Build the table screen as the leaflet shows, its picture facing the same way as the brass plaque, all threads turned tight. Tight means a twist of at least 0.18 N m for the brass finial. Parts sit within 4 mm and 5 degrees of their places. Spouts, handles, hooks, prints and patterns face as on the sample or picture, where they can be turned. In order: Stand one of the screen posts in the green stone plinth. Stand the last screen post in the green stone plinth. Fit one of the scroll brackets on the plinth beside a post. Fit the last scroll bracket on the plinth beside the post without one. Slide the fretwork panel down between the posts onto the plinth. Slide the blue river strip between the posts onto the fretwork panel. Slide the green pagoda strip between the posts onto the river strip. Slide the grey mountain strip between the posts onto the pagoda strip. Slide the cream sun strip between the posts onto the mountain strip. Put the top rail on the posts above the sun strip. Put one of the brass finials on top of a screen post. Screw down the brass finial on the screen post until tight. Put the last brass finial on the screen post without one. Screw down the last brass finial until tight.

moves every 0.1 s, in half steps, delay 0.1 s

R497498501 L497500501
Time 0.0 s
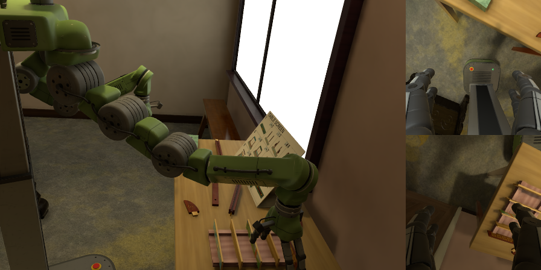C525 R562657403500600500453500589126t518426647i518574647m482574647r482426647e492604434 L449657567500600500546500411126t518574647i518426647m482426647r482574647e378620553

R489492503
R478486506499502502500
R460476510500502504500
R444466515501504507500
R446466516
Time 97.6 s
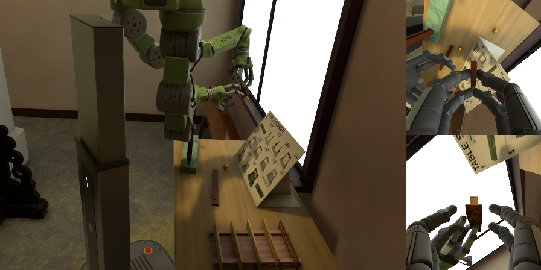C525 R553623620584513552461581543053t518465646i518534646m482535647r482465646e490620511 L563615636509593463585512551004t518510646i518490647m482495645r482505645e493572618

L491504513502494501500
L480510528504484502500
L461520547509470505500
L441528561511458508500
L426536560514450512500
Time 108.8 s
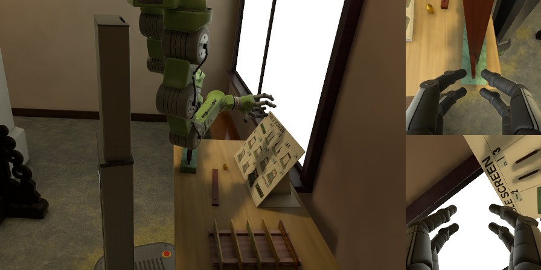C525 R586623590595513528474581552053t518465646i518534646m482535647r482465646e498621500 L504679668500585448400501502024t519520646i518480647m482480646r482520647e479602631

hold
R500504487501504503500t500503500i500498500m500497500r500503500
R505512473503508506500t500508500i500492500m500491500r500508500
R508520452508514511500t500512500i500488500m500488500r500512500
R509528434512522516500t500512500i500488500m500488500r500512500
R505530423515528519500t500502500i500498500m500497500r500503500
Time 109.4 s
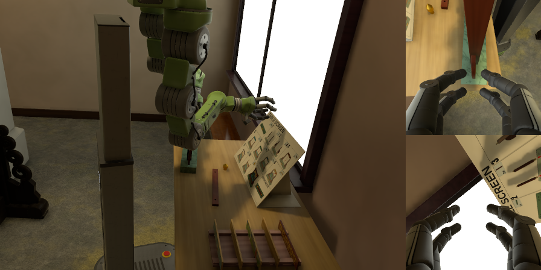C525 R588626585596516524473579555040t518473647i518528646m482528647r482472646e497621499 L504678668500585448400501502024t519520646i518480647m482480646r482520647e479602631

R502528417518532521500t500506498i500491498m500490497r500509498
R496528416519536524500t500503500i500496500m500496500r500504500
R493526417521540525500t500505499i500494498m500494498r500506498
R491526416522542526500t500499501i500501501m500501501r500499501
R492526414523544524500t500501500i500497500m500497500r500503500
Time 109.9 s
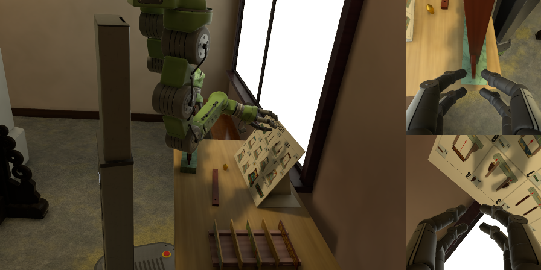C525 R588634563594533500478563574021t518481646i518518646m482518646r482482646e496621494 L504678668500585448400501502024t519520646i518480647m482480646r482520647e479602631

R492528414524546522500t500506498i500490497m500490497r500510497
R496526416526546523500t500501500i500499500m500499500r500501500
R498528417526548523500t500498501i500504501m500504501r500496501
R499528415527548522500
R499528418528550520500
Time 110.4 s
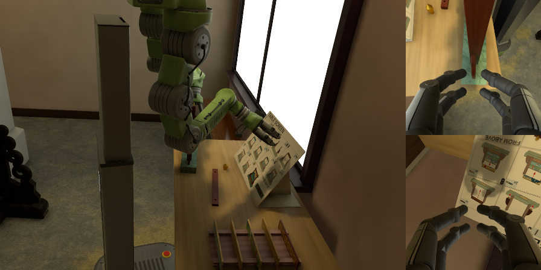C525 R586642541579555475500542591017t518483646i518515645m482515645r482485645e495620492 L504678668500585448400501502024t519520646i518480647m482480646r482520647e479602631

R501530419528550520500i500501501
R503530420529550518500
R504532418529550518500
R507534417529550518500
R507534417528550515500
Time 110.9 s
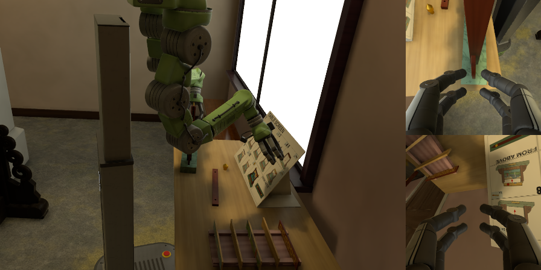C525 R587651519553576462536520591022t518481647i518519647m482519646r482481646e497620493 L504678668500585448400501502024t519520646i518480647m482480646r482520647e479602631

R508534418529550514500
R509536416529550514500
R510538414527550513500
R509540412528550511500
R510542410529548509500
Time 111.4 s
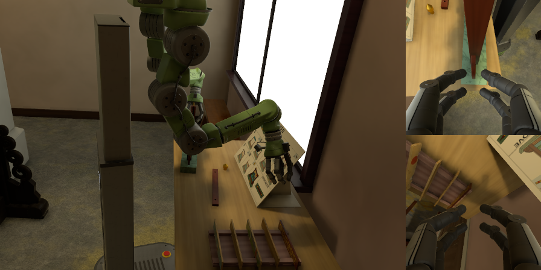C525 R588661498525591467571506570022t518481647i518519647m482519646r482481646e502620492 L504678668500585448400501502024t519520646i518480647m482480646r482520647e479602631

R511544408529548509500
R515548406529548509500
R516552404529548509500
R516554404526546507500
R513556409524540506500
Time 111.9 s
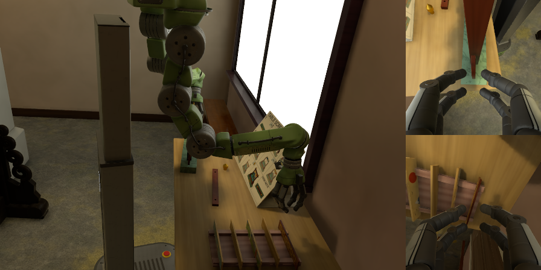C525 R592674475505599486595500533022t518481647i518519647m482519646r482481646e512621488 L504678668500585448400501502024t519520646i518480647m482480646r482520647e479602631

R511550431519530503500
R507540454511520501500
R503534479504510500500
R499530493
R498518499
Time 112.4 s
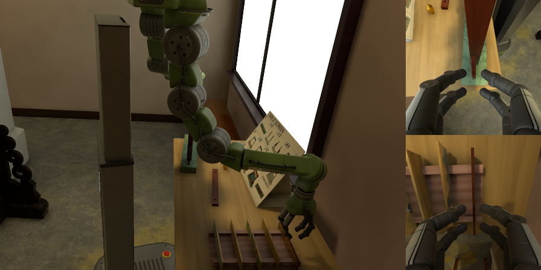C525 R595686460499600501600501508022t518481647i518519647m482519646r482481646e521620481 L505678667499585448400501502024t519520646i518480647m482480646r482520647e479602631

hold
hold
hold
hold
hold
hold
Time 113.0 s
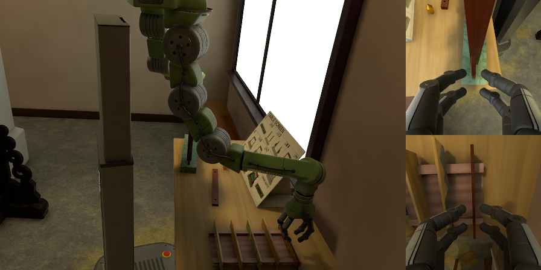C525 R595689460500600500600500508022t518481647i518519647m482519646r482481646e521620481 L504678667499585448400501502024t519520646i518480647m482480646r482520647e479602631

R500500500
hold
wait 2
R498512499
R498526499
R498540499
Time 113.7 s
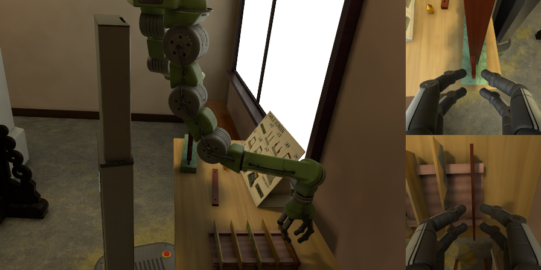C525 R595691460500600500600500508022t518481647i518519647m482519646r482481646e521620481 L504678667500585448400501502024t519520646i518480647m482480646r482520647e479602631

R500546500
R498538499
R499524497
R498512499
hold
